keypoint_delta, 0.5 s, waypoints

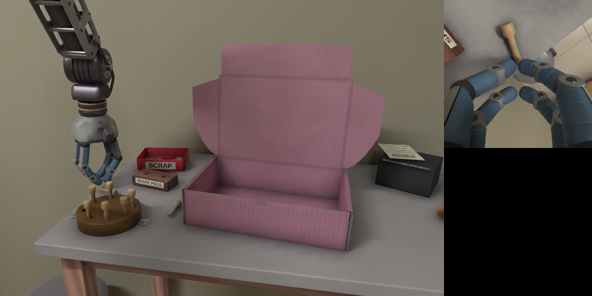R -285 316 745, -4 100 4, -76 0 -65, 1, tips 19 -9 146, 18 8 146, -18 8 147, -18 -9 147. Camera 1130, 0 31 95, 100 -1 0

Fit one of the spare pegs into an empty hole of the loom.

R493497469560474581502505532t500481484i500518485m500518484r500482484
